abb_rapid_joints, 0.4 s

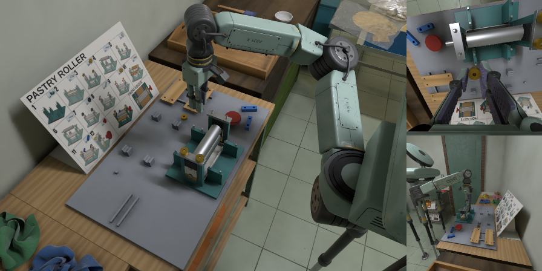R joints 73 108 -68 102 -67 106 -135, 654 -134 212, 1 0 -100, 14 99 1, 21. Torso joints 620. Camera 345 428 845, 29 -56 -77, -88 -47 0
MoveAbsJ [72.6,108.0,-67.8,102.4,-67.0,105.8,-135.1], vmax, fine, tool0;
g_MoveTo 20.9;
Set_torso [619.7];

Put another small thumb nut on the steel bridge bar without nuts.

MoveAbsJ [79.4,106.8,-68.4,107.5,-66.9,104.2,-151.7], vmax, fine, tool0;
g_MoveTo 15.2;
Set_torso [620.7];
